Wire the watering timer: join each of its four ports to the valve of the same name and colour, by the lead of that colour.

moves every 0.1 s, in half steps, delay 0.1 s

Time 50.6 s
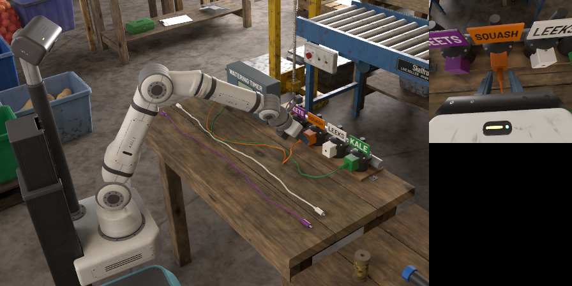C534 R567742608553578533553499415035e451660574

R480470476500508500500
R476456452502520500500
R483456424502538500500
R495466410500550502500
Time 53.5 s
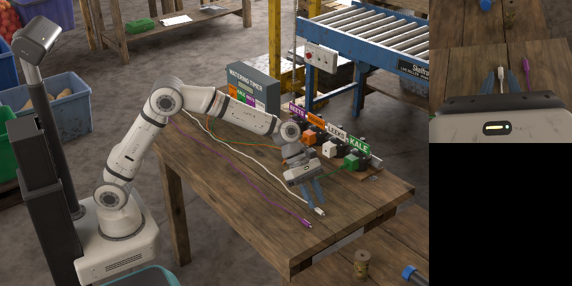C534 R566750526534578447416500446028e461667562

R502512496
R502506498
hold
hold
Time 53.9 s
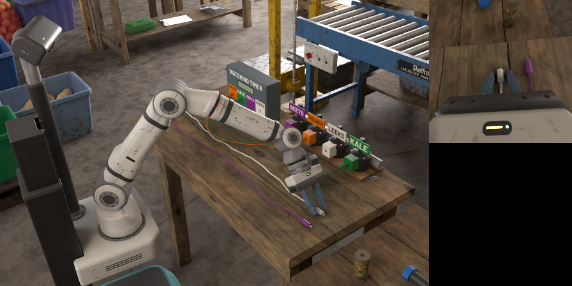C534 R567753525534578447416500446028e462667562

R500500500502500500471
hold
hold
hold
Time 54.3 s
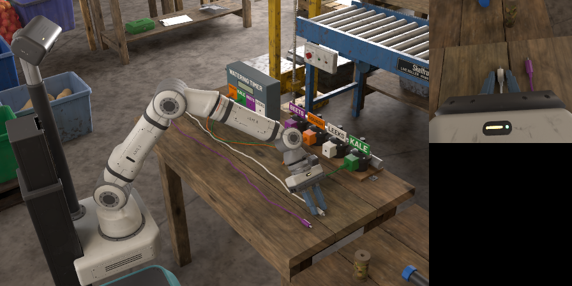C534 R567753525534578447416500446013e462667562

hold
hold
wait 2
R506472506500494500500
R516444514500486500500
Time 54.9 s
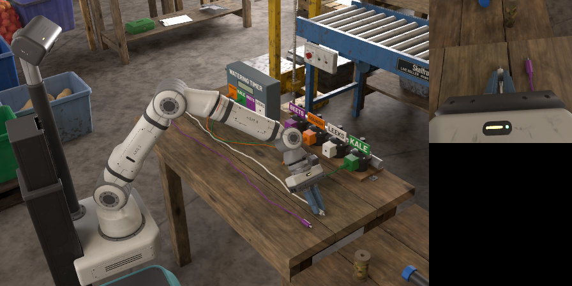C534 R567752525534578447416500446012e462667562

R524426524500470500500
R530422532500454500500
R530424540500446498500
R531434550500446498500
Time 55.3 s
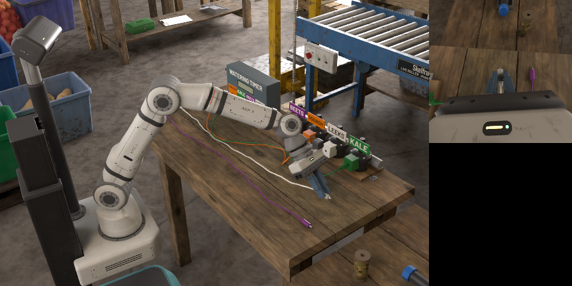C534 R573734532549578461437500422012e455663562

R529454560500446500500
R525468570500446500500
R515484576500446500500
R505494578498446500500
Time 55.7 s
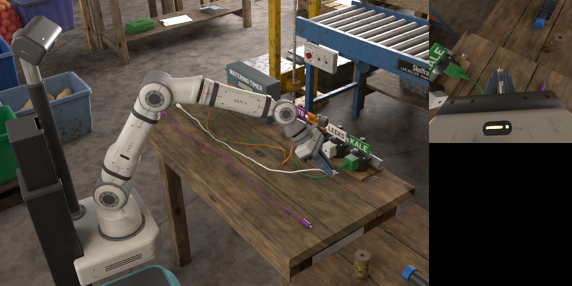C534 R578727545559578480468500405012e452661563

R493504578498446500500
R483514578500444500500
R475522576500444502500
R471528576500446502500
